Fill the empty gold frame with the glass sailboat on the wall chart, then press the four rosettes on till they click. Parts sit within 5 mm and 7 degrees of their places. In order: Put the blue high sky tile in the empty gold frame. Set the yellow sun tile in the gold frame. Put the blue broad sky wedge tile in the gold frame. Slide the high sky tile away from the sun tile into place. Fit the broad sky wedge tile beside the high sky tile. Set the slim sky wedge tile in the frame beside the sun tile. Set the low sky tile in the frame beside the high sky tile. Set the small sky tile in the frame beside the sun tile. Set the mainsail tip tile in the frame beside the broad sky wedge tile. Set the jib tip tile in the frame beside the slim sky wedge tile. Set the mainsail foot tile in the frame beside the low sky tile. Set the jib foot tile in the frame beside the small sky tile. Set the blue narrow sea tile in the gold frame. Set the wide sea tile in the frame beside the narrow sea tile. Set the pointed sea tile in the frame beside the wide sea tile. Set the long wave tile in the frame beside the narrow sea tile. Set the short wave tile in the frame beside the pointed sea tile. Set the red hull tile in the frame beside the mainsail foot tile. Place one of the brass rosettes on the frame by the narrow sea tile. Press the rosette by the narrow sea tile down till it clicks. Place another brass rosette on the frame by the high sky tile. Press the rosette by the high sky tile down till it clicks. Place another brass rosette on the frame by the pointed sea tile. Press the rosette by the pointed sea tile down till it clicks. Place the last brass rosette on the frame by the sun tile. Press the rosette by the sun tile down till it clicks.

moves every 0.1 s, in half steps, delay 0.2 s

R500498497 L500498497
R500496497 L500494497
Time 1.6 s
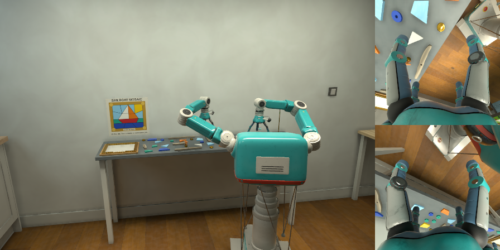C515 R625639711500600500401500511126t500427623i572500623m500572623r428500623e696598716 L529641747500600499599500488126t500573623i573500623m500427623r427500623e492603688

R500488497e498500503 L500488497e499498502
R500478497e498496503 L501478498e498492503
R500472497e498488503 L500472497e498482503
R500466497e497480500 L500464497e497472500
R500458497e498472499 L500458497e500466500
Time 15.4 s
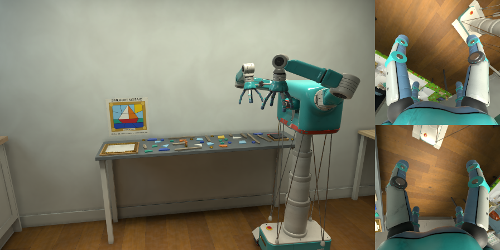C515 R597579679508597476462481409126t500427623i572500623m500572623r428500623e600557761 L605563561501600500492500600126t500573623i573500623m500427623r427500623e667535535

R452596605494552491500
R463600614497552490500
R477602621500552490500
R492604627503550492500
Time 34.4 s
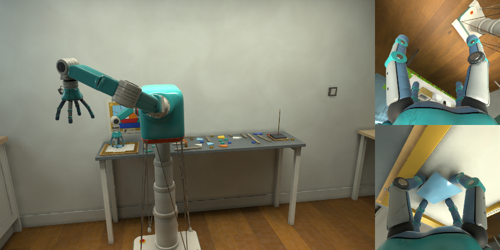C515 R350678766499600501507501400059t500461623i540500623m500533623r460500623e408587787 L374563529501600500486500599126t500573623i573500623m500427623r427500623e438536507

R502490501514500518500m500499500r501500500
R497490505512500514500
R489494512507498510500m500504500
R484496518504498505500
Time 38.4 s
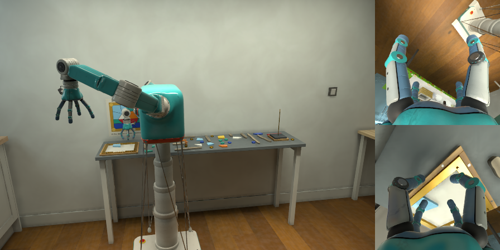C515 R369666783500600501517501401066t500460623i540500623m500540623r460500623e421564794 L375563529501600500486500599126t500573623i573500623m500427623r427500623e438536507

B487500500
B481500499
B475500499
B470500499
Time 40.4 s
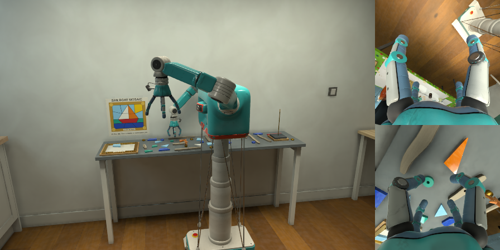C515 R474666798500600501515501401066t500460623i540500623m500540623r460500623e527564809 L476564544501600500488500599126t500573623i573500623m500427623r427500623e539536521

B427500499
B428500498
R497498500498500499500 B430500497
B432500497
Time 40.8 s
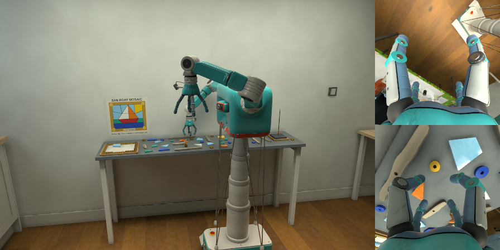C515 R503666802500600501515501401066t500460623i540500623m500540623r460500623e551564812 L505563548501600500488500599126t500573623i573500623m500427623r427500623e563536524

B435500497
B437500497
B441500497
B445500497
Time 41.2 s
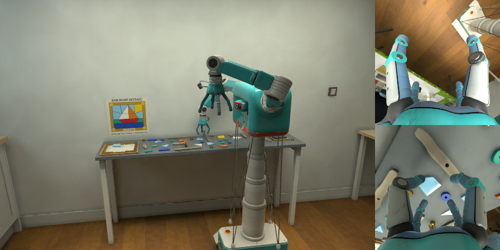C515 R535666806500600500515500401066t500460623i540500623m500540623r460500623e588564816 L536563552501600500488500599126t500573623i573500623m500427623r427500623e598536529

B449500497
B453500497
B457501497
B463501497
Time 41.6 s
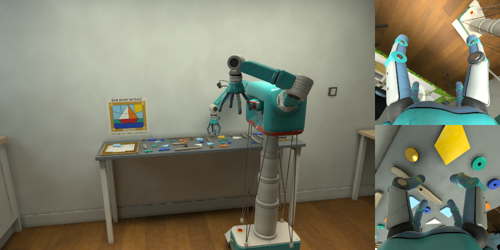C515 R555666809500600500514500401066t500460623i540500623m500540623r460500623e605564818 L555563555501600500488500599126t500573623i573500623m500427623r427500623e615536531

B468500499
B474500500
B479500500
B485500500
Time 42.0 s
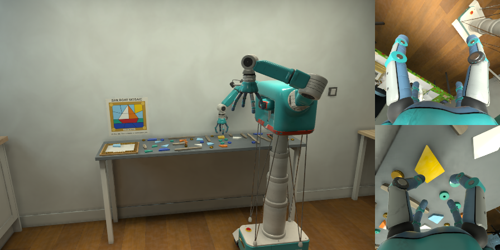C515 R573666811500600500514500401066t500460623i540500623m500540623r460500623e625564821 L571563557501600500489500599126t500573623i573500623m500427623r427500623e633536533

B491500500
hold
hold
hold
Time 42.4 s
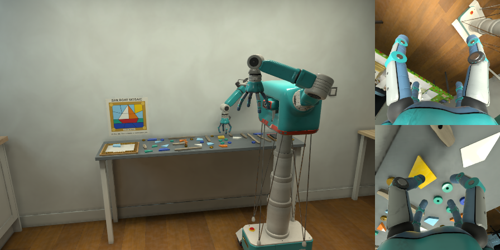C515 R577666811500600500514500401066t500460623i540500623m500540623r460500623e629564821 L576563557501600500489500599126t500573623i573500623m500427623r427500623e638536533

hold
hold
hold
hold
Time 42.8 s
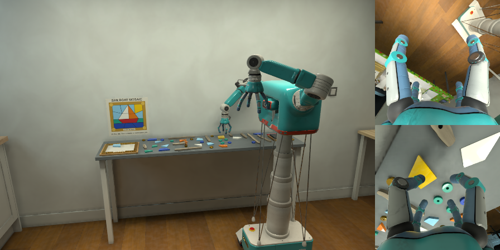C515 R577666811500600500514500401066t500460623i540500623m500540623r460500623e629564821 L575563557501600500489500599126t500573623i573500623m500427623r427500623e638536534

R486504520
R473514537t500504499i494500499m500494499r506500499
R470528542t500501500i498500500m500498500r502500500
R476542534t500504500i494500500m500494500r505500500
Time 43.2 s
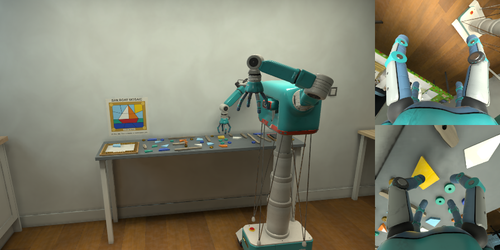C515 R575667814500600500514500401066t500460623i540500623m500540623r460500623e629565821 L575563557501600500489500599126t500573623i573500623m500427623r427500623e638536534

R486546520t500499501i501500501m500501501r499500501
R497544505t500499500
R502534501i503500500
R502520501
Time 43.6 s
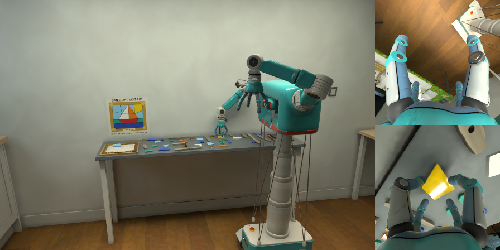C515 R570677820501600500514500401061t500462623i537500623m500537623r463500623e626577819 L575563557501600500489500599126t500573623i573500623m500427623r427500623e637536534

R502508501m500501500
hold
hold
Rr498500500
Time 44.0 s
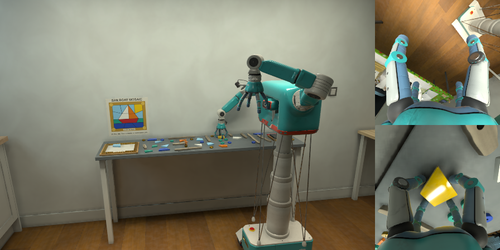C515 R570680820500600500514500401063t500461623i538500623m500538623r463500623e625579819 L575563557501600500489500599126t500573623i573500623m500427623r427500623e637536534

Rm500501500
hold
hold
Rt500505500i495500500m500495500r504500500
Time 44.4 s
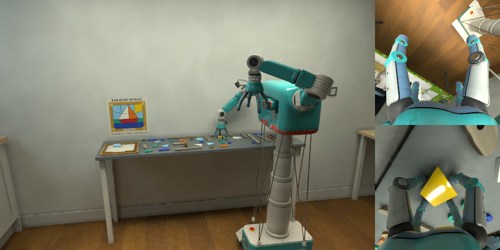C515 R570680820500600500514500401063t500461623i538500623m500538623r462500623e625579819 L575563557501600500489500599126t500573623i573500623m500427623r427500623e637536534

hold
Ri495500500
Rt500505500i501500500m500495500r504500500
Rt500499500i501500500m500495500r499500500
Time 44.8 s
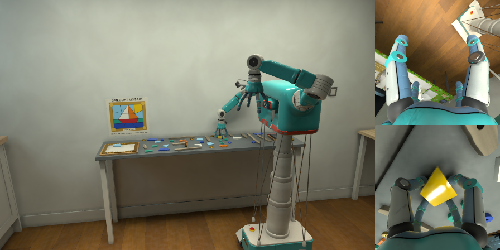C515 R570680820500600500514500401056t500466623i535500623m500535623r464500623e625579819 L575563557501600500489500599126t500573623i573500623m500427623r427500623e637536534

Rt500501500i496500500m500497500r503500500
Rt500506499i490500498m500491498r509500499
Rt500511497i484500496m500486496r514500496
R502498501t500511497i484500495m500484495r516500496
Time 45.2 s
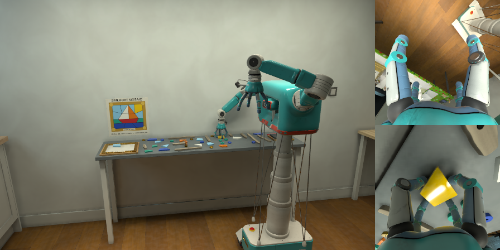C515 R570680820500600500514500401054t500466623i535500623m500534623r465500623e625579819 L575563557501600500489500599126t500573623i573500623m500427623r427500623e637536534

R503496500r515500496
R503484500
R500470500
R497428500500504500500
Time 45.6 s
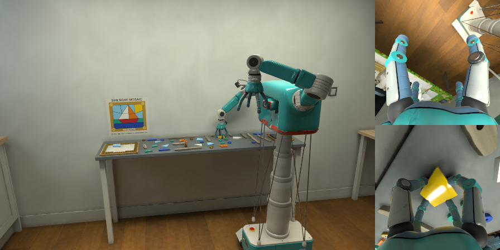C515 R570680820500600500514500401052t500467623i534500623m500533623r466500623e625579819 L575563557501600500489500599126t500573623i573500623m500427623r427500623e637536534

R497370498500510500500
R493364493500528500500
R486412482500552500500
R477466476500574500500
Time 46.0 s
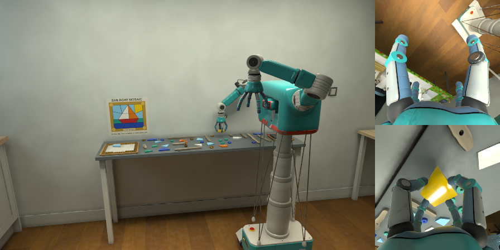C515 R570661820500600501508501400052t500467623i534500623m500533623r466500623e627567821 L575563558501600500489500599126t500573623i573500623m500427623r427500623e637536534

R471490475500590500500
R469496471500598500500
R471496469500598500500
R472498467502600501500
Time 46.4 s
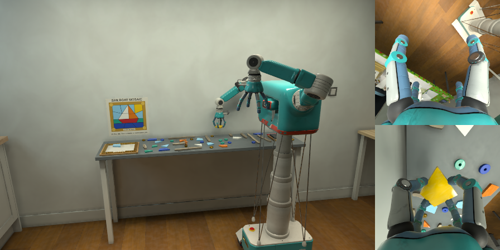C515 R565654815500600500453500412052t500467623i534500623m500533623r466500623e627562820 L575563558501600500489500599126t500573623i573500623m500427623r427500623e637536534

R471498469502600501500
R469498471500602500500e476520493
R471498472500600500500
R471496469502600501500
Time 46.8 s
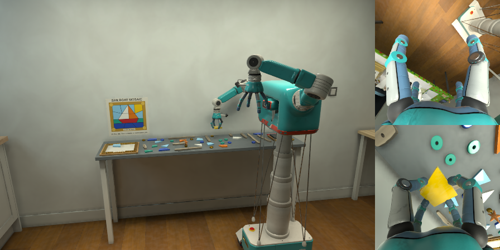C515 R557654807500600500403500476052t500467623i534500623m500533623r466500623e621568819 L575563557501600500489500599126t500573623i573500623m500427623r427500623e638536534

R473498469502600501500
R472498470502602501500
R471498469500602500500
R472496470500598500500
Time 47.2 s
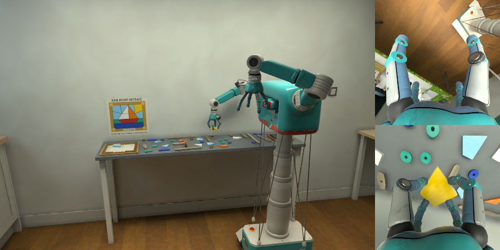C515 R552654801500600500408500539052t500467623i534500623m500533623r466500623e617572818 L575563557501600500489500599126t500573623i573500623m500427623r427500623e638536533

R473496473502592501500
R477496476502580501500
R484496484500556500500e486504492
R493498490500530500500
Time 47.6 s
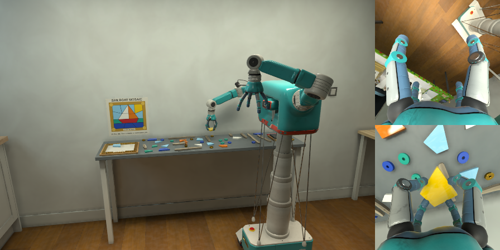C515 R546654795500600500455500589052t500467623i534500623m500533623r466500623e612577815 L575563557501600500489500599126t500573623i573500623m500427623r427500623e638536533

R498496496502512501500
hold
hold
R502498501
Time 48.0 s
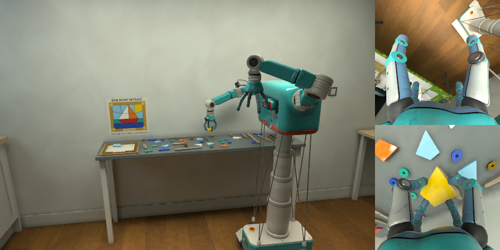C515 R544654793500600501474499597052t500467623i534500623m500533623r466500623e610578813 L575563557501600500489500599126t500573623i573500623m500427623r427500623e637536534

B501500500
B506500500
B513500501
B520500501
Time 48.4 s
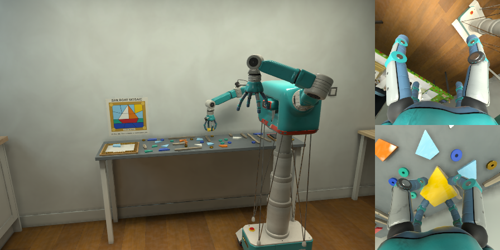C515 R543653793500600501474499597052t500467623i534500623m500533623r466500623e609578813 L575563557501600500489500599126t500573623i573500623m500427623r427500623e636536533

B526500502
B533500502
B540500503
B545500504
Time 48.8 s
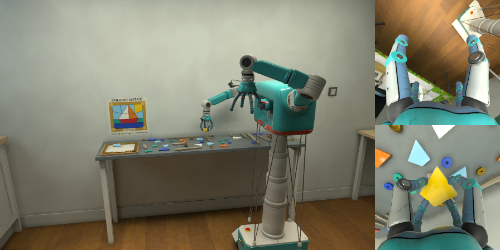C515 R534654792500600501474499597052t500467623i534500623m500533623r466500623e602578813 L565563556501600500489500599126t500573623i573500623m500427623r427500623e629536533

B551500504
B556501504
B561501504
B565501501
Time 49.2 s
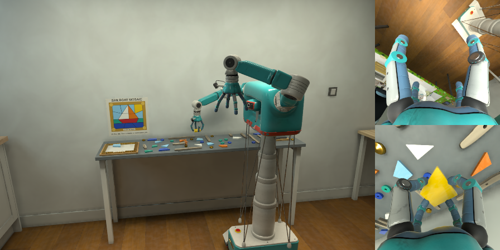C515 R509654788500600501473499596052t500467623i534500623m500533623r466500623e575578809 L543563553501600500488500599126t500573623i573500623m500427623r427500623e606536530

B568501500
B570501501
B572501501
B573501501
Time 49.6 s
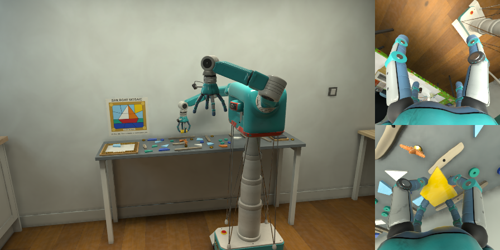C515 R479654784500600501472499596052t500467623i534500623m500533623r466500623e545578805 L515563548501600500487500599126t500573623i573500623m500427623r427500623e579536526

B575501501
B573501501
B572501501
Ri485499496m500486496r514499496 B571501500
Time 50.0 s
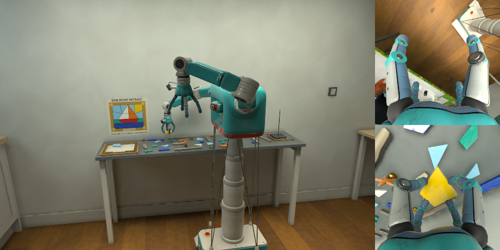C515 R450654779500600501471499596052t500467623i534500623m500533623r466500623e520578802 L489563544501600500486500599126t500573623i573500623m500427623r427500623e556536522

Ri485499496r514499496 B568501500
Ri485499496r514499496 B564501500
Ri485499496r514499496 B561501499
Ri485499496r514499496 B558501498
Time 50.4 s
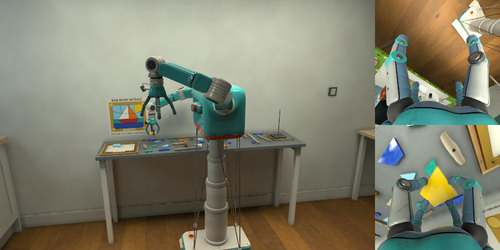C515 R420654773500600501470499595052t500467623i534500623m500533623r466500623e488578797 L461564539501600500485500599126t500573623i573500623m500427623r427500623e528536518

Ri485499496r514499496 B553501498
Ri485499496r514499496 B547501497
Ri485499496r514499496 B542501496
Rt500511496i485499496r514499496 B535501495
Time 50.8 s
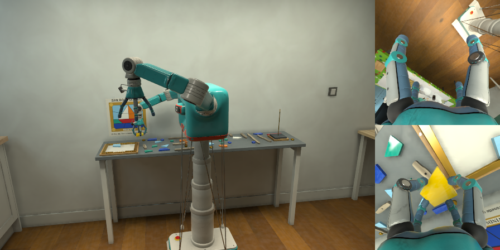C515 R394654768500600501469499595052t500467623i534500623m500533623r466500623e462578792 L438564534501600500484500599126t500573623i573500623m500427623r427500623e505536514

Ri485499496r514499496 B529501494
Ri485499496r514499496 B522501493
Rt500510497i485498496r514498496 B516501492
Ri485498496r514498496 B509501492
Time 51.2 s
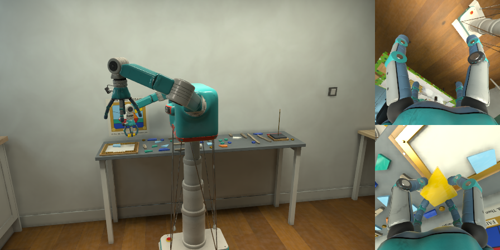C515 R378654765500600501468499595052t500468623i534500623m500533623r466500623e443578789 L424564531501600500483500599126t500573623i573500623m500427623r427500623e489536511

Ri485498496r514498496
Ri485498496r514498496
Ri485498496r514498496
Ri485498496r514498496
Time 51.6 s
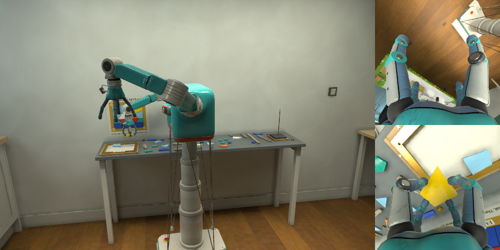C515 R378654766500600501469499595052t500467623i534500623m500533623r466500623e443578789 L420563532501600500484500599126t500573623i573500623m500427623r427500623e484536511

Ri485498496r514498496
Ri485498496r514498496
Ri485498496r514498496
Ri485498496r514498496
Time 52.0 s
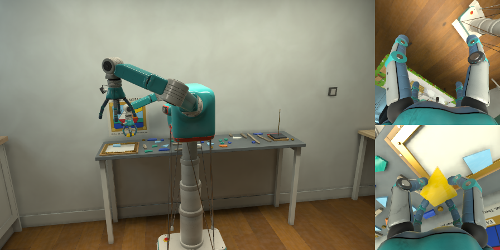C515 R378654766500600501469499595052t500467623i534500623m500533623r466500623e443578789 L420564531501600500484500599126t500573623i573500623m500427623r427500623e484536511

Ri485498496r514498496
Ri485498496r514498496
R503510502i485498496r514498496
R509532504i485498496r514498496
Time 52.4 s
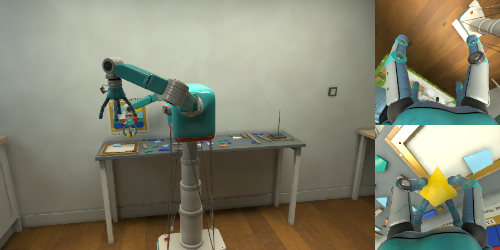C515 R378654766500600501469499595052t500467623i534500623m500533623r466500623e443578789 L420563532501600500484500599126t500573623i573500623m500427623r427500623e484536511

R513550507i485498496r514498496
R513556507500502500500i485498496r514498496
R511542505i485498496r514498496
R508520503i485498496r514498496
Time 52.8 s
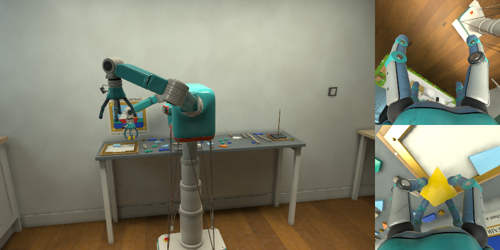C515 R380663767500600501470499595052t500467623i534500623m500533623r466500623e443583788 L421563532501600500484500599126t500573623i573500623m500427623r427500623e484536511

Ri485498496r514498496
Ri485498496r514498496
Ri485498496r514498496
Ri485498496r514498496
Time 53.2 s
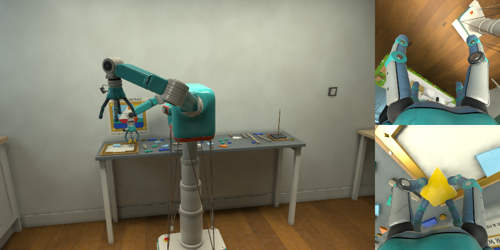C515 R381666767500600501470499595052t500467623i534500623m500533623r466500623e444584788 L421563532501600500484500599126t500573623i573500623m500427623r427500623e484536511

Ri485498496r514498496
Ri485498496r514498496
Ri485498496r514498496
R482502504i485498496r514498496
R452512512500502500500i485498496r514498496
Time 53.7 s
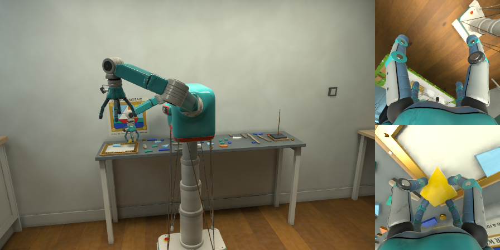C515 R381666767500600501470499595052t500467623i534500623m500533623r466500623e444584788 L421563532501600500484500599126t500573623i573500623m500427623r427500623e484536511

R447528512500504500500i485498496m499486496r514498496
R468546507i485498496m499486496r514498496
R490548503i485498496m499486496r514498496
R500534500i485498496m499486496r514498496
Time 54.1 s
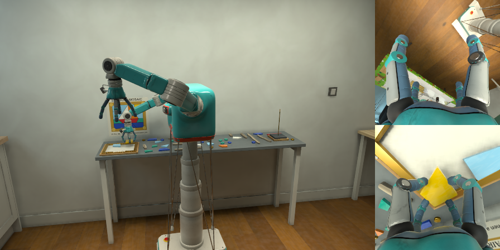C515 R373670769501600500472500596052t500467623i534500623m500533623r466500623e438589783 L420563532501600500484500599126t500573623i573500623m500427623r427500623e484536511

R503518500i485498496m499486496r514498496
Ri485498496m499486496r514498496
Ri485498496m499486496r514498496
R502500501i485498496m499486496r514498496
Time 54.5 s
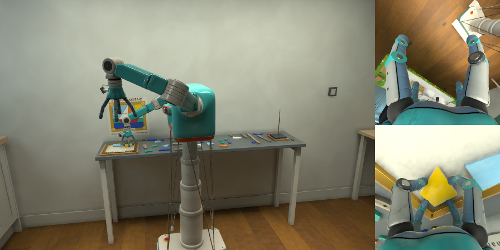C515 R372678769501600501472500596052t500467623i534500623m500533623r466500623e437594780 L421563532501600500484500599126t500573623i573500623m500427623r427500623e484536511

Ri485498496m499486496r514498496
Ri485498496m499486496r514498496
Ri485498496m499486496r514498496
Ri485498496m499486496r514498496
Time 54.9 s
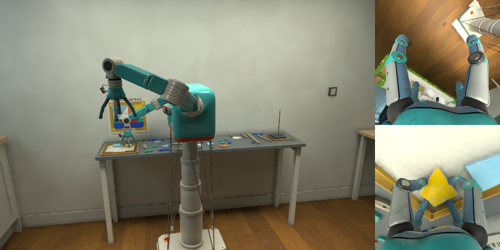C515 R372678770500600501472499596052t500467623i534500623m500533623r466500623e437594780 L421563531501600500484500599126t500573623i573500623m500427623r427500623e484536511

Ri485498496m499486496r514498496
Rt500505499i492499499m500493499r507499499
Rt500501500i499500500m500499500r501500500
Rt500499500i501500500m500501500r499500500
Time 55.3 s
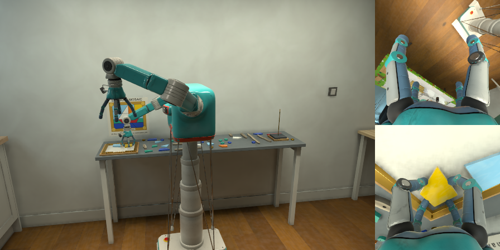C515 R372678770500600501472500596052t500467623i534500623m500533623r466500623e437594780 L421563531501600500484500599126t500573623i573500623m500427623r427500623e484536511

Rt500497500i503500500m500503500r498500500
Rt500497500i503500500r497500500
Rm500502500
Ri503500501m500502500
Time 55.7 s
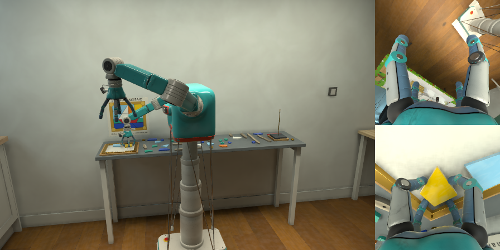C515 R372678770500600501472499596056t500465623i535500623m500535623r464500623e437594780 L421563532501600500484500599126t500573623i573500623m500427623r427500623e484536511

Rr500500499
R500498500501500498500i503500501
R500498500504500498500i504500501r501500500
R500496497511500495500i504500500
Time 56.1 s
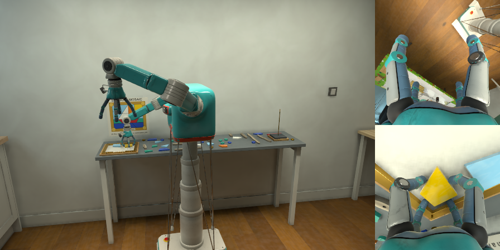C515 R372678770500600501472499596060t500463623i536500623m500537623r462500623e437594780 L421563531501600500484500599126t500573623i573500623m500427623r427500623e484536511

R498492496517500490500
R498490499521500488500i504500500
R502490501523500489500
R507492507516500492500t500499500i499500500m500501500r499500500
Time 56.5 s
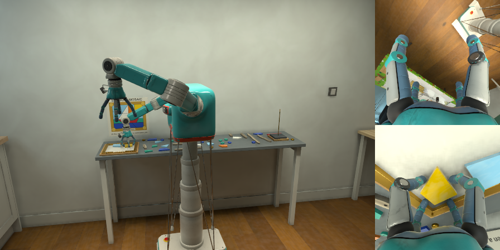C515 R372677769505599510472492596060t500463623i539500623m500537623r463500623e433594777 L421563532501600500484500599126t500573623i573500623m500427623r427500623e484536511

R512494514508500496500
R515496520
R516498522
R514498518
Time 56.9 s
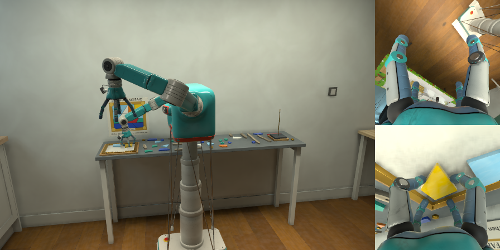C515 R373676772510598520471484594062t500462623i540500623m500538623r462500623e432593777 L421563531501600500484500599126t500573623i573500623m500427623r427500623e484536511

R511498513i499500500
R507496507500502500500
hold
hold
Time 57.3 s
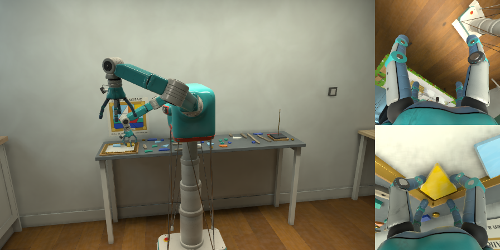C515 R376676775510598519471484594062t500462623i539500623m500538623r462500623e434593779 L421563532501600500484500599126t500573623i573500623m500427623r427500623e484536511

hold
hold
hold
R502498501
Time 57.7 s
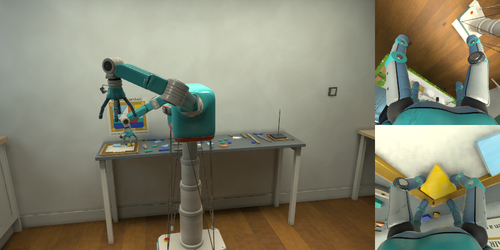C515 R376676775510598519472484595062t500462623i539500623m500538623r462500623e434593779 L421563532501600500484500599126t500573623i573500623m500427623r427500623e484536511

R503498502
R505498503
R506498502i499500500
hold
